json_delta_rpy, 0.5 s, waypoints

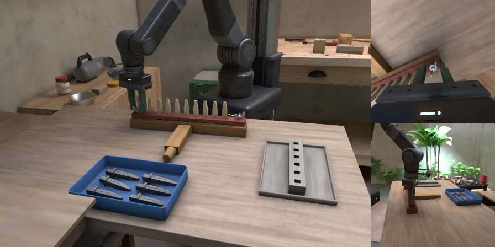R 503 -116 69, 0 0 -100, 9 -100 0, 36. Base. Camera 1161 692 469, -68 -61 -41, -65 76 -4

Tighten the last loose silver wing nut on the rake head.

{"arm": {"position": {"x": 1.0, "y": 0.1, "z": 27.1}, "rotation": {"roll": 0.0, "pitch": 0.0, "yaw": 33.1}}, "base": {"forward": -0.3, "left": 0.1, "turn_left": 0.0}}
